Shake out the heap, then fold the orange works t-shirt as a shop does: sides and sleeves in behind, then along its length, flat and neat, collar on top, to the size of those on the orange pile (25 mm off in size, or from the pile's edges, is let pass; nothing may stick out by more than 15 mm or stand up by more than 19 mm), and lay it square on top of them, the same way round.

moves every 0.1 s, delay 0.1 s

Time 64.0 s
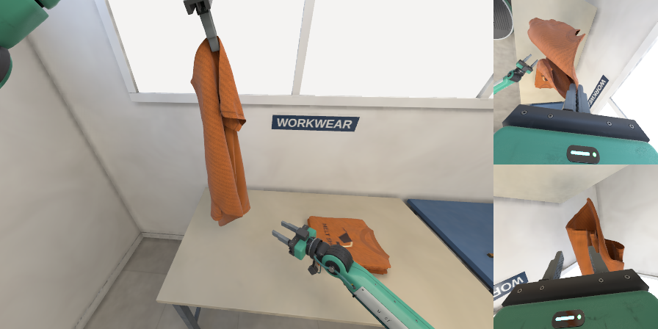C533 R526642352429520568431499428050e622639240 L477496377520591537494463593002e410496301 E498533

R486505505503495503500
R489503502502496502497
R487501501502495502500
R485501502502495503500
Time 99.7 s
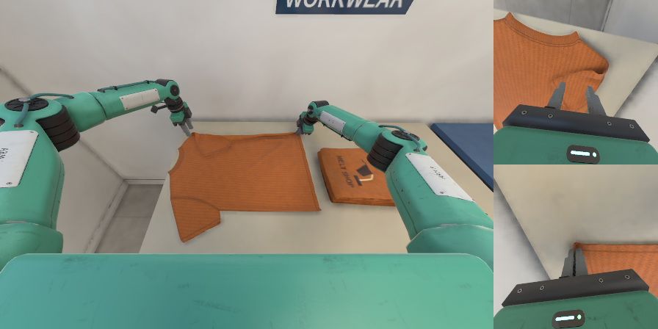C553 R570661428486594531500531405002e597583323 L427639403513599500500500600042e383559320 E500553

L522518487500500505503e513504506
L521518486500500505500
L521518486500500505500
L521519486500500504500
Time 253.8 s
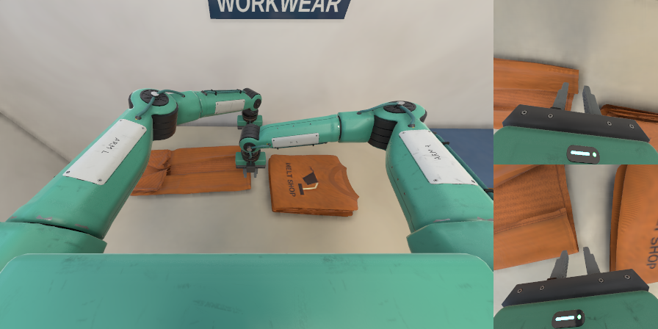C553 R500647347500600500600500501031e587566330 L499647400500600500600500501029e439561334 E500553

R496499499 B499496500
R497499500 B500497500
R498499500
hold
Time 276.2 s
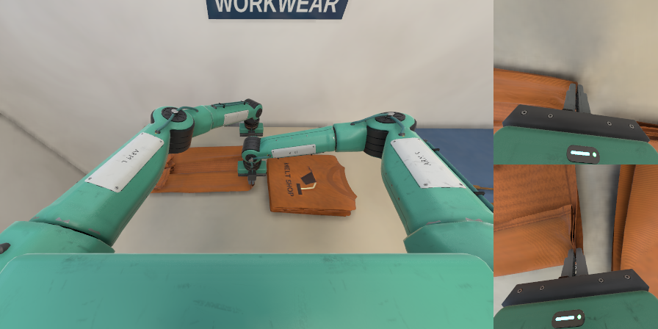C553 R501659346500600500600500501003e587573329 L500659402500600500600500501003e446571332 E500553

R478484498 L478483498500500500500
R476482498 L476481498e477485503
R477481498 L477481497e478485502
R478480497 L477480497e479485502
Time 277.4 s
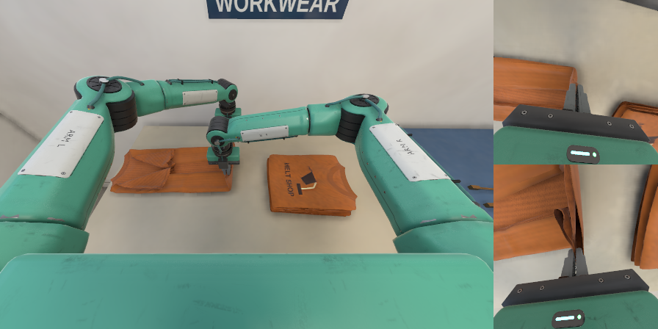C553 R475637344500600500600500501003e566563334 L474637400500600500600500501003e416553333 E500553

R480480498 L480480498
R480481498 L480481497
R480480498 L479479498
R479479498 L479479498
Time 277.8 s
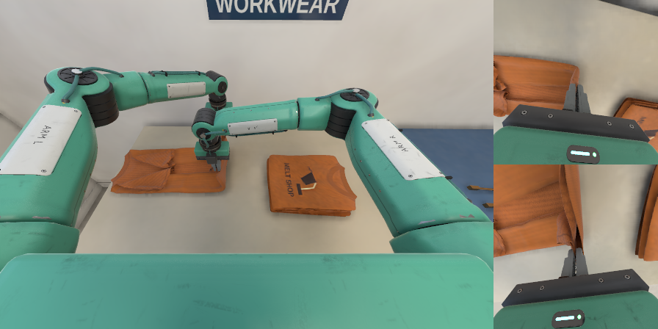C553 R467630344500600500600500501003e558560335 L466629400501600500600499501003e408548331 E500553

R480479498 L480479497
R480480497 L480479498
R480479498 L480479498e488490494
R480479498 L481480498e490489494
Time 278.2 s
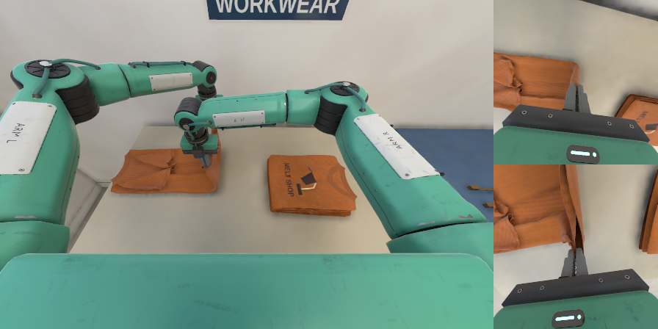C553 R458621343500600500600500501003e550556334 L457621399501600500600499501003e401543328 E500553

R480479498 L480479498
R481479498 L480479498
R481480498 L480479497
R481480498 L481479498
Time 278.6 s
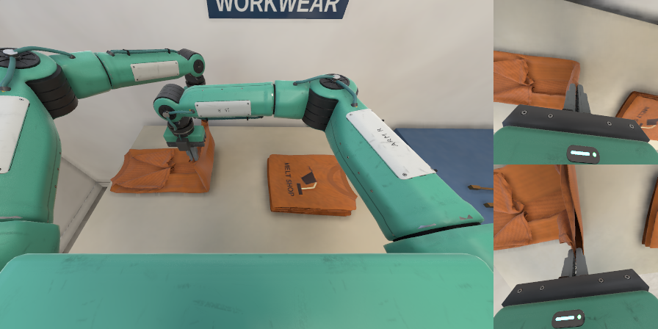C553 R449612343500600500600500501003e541552333 L448612399501600500600499501003e395538325 E500553

R481479498 L481478498
R481479497 L481479498
R480479498 L480479498
R480479498 L480478498e492491494
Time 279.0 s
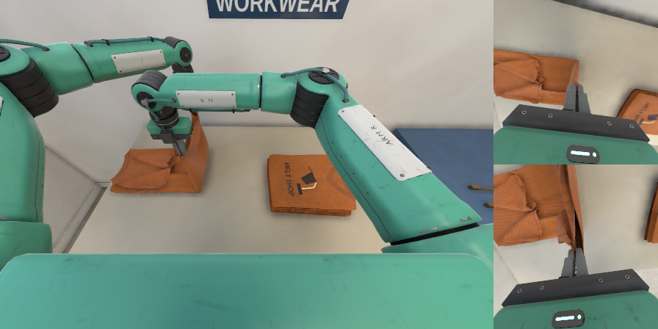C553 R441604343500600500600500501003e533548331 L440604399501600500600499501003e389535321 E500553

R482479498 L481479498
R486483498 L486483498500500501500
R491488498 L491488498
R496493499 L496493499
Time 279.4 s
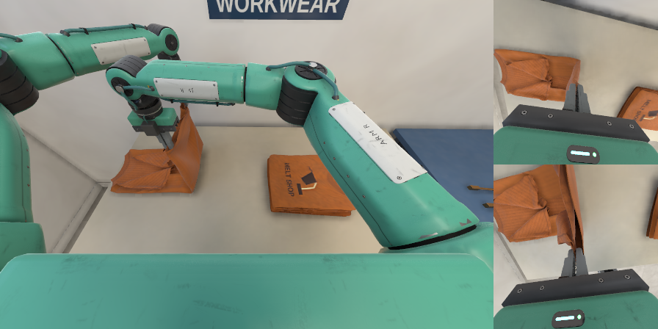C553 R433597342500600500600500501003e525544328 L432597398500600500600500501003e386531318 E500553

hold
hold
hold
hold
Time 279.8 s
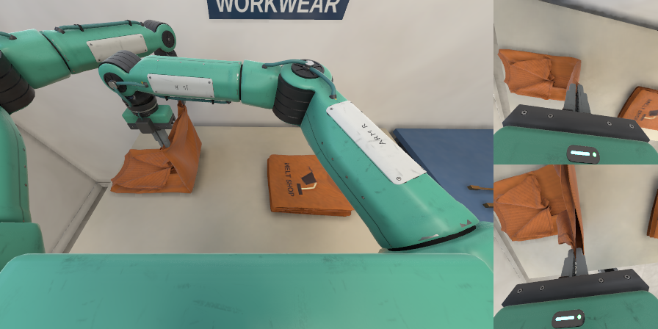C553 R432595342500600500600500501003e524543327 L431595398500600500600500501003e385531318 E500553

hold
R502499498 L502499499
L503499499
hold
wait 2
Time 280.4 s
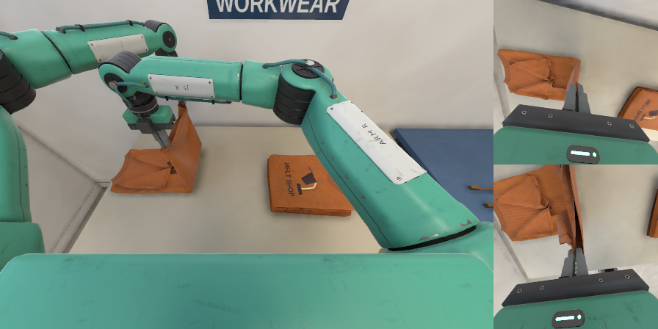C553 R432595342500600500600500501003e524543327 L431595398500600500600500501003e385531318 E500553

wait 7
R502499499
R503499499 L502498498 B500501500
R504499499 L503498499 B500502500
R504499499 L504499499 B500503500
R504499499 L505499499 B499504500
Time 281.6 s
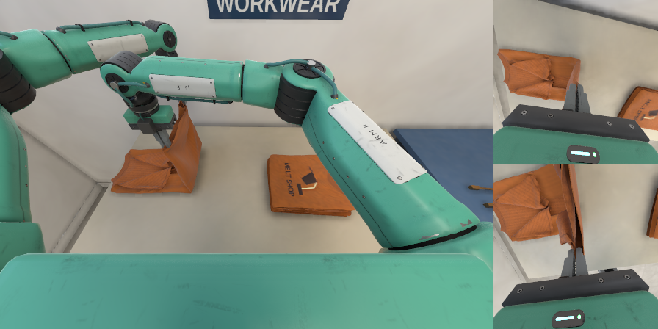C553 R432595342500600500600500501003e525543328 L432595399500600500600500501003e385531318 E500553

R505499500 L506499499 B499504500
R507499499 L506498499 B499505500
R508499499 L507499499 B500506500
R509499500 L508499500 B499507500
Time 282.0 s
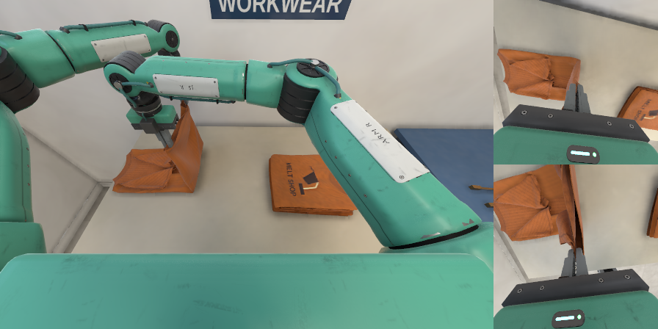C553 R434595342500600500600500501003e527543328 L434595399500600500600500501003e387531319 E500553

R508499500 L508499500 B499508500
R510499500 L509499499 B499509500
R511498499 L511498499 B499509500
R511499500 L511499500 B499509500
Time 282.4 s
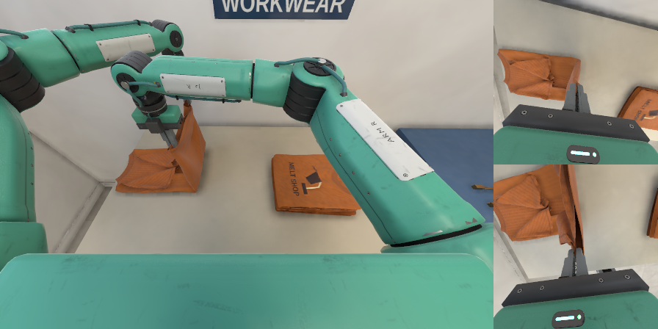C553 R438595343500600500600500501003e530543329 L437595399500600500600500501003e389531320 E500553

R512499500 L512499500 B499510500
R513499501 L513499500e511499505 B499512500
R513499501 L513499500 B499512500
R513499500500500499500 L513498500 B498513500
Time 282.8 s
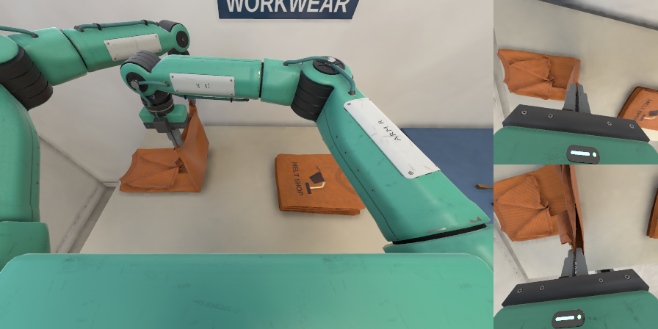C553 R442595343499600500600501501003e534543331 L441595400500600500600500501003e392531321 E500553

R515499500 L515498500 B498513500
R515498500 L516498500 B498514500
R515498500 L515499500 B499514500
R516499501 L516500500 B498515500
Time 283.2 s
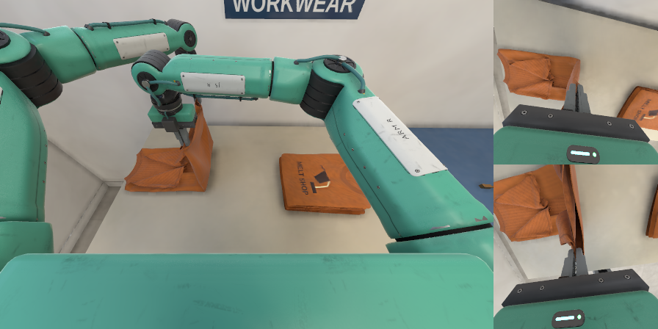C553 R448595344500600500600500501003e540543332 L447595400500600500600500501003e396530323 E500553

R516499501 L516499500 B498515500
R517499500 L517498500 B498516500
R517498500 L517498500 B499516500
R518499501 L518499501e517501506 B498517500
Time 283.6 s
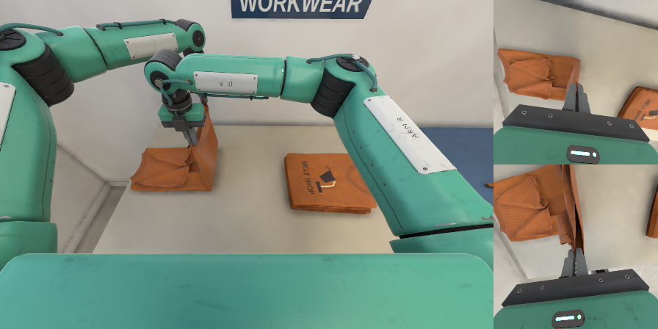C553 R454595345500600500600500501003e546543333 L453595401500600500600500501003e400531325 E500553

R518499502 L518499501e517501506 B498517500
R518499500 L518498500e517501506 B498517500
R519499500 L518498500 B498517500
R519499501 L519499501 B498518500
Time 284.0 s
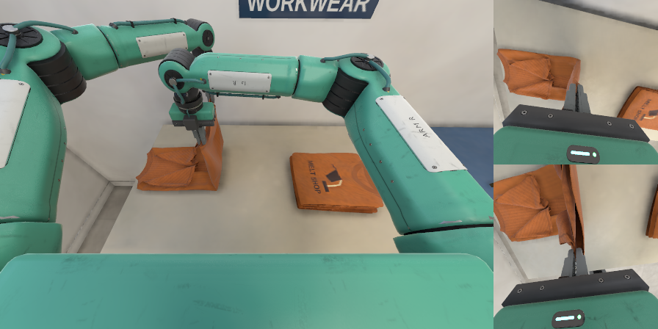C553 R461595345500600500600500501003e553543334 L460595402500600500600500501003e406530327 E500553

R519499501 L519499501 B498518500
R518499501 L518499501 B498518500
R519499501 L519499500 B498518500
R520499501 L520499500 B498519500
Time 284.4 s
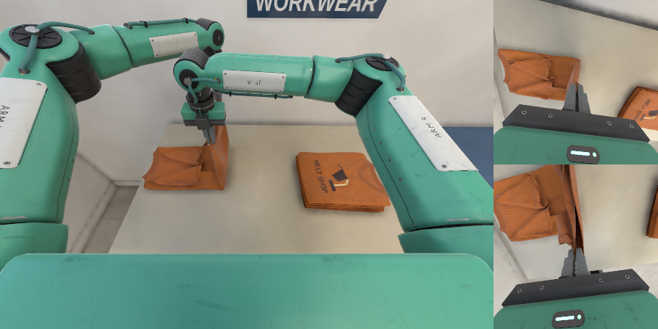C553 R469595346500600500600500501003e560543334 L468595403500600500600500501003e412531329 E500553

R519499501 L519499501 B498518500
R519499501 L519499501 B498518500
R518499501 L518499501e520502503 B498518501
R519499501e517498498 L519499500 B498518500
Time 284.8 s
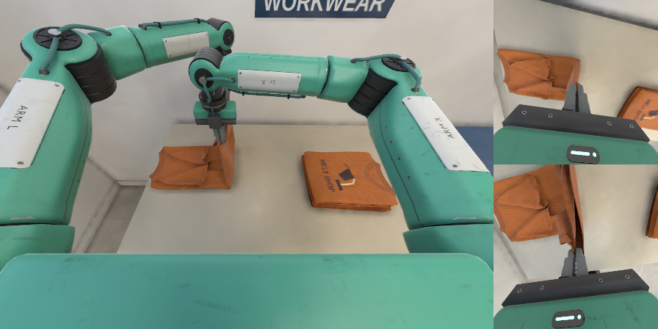C553 R476595347500600500600500501003e568543334 L476595404500600500600500501003e418532330 E500553

R518499501 L517498500 B498518500
R518498500 L519498500 B498518500
R518499501 L518499501 B498518500
R517499501 L517500500 B498517500
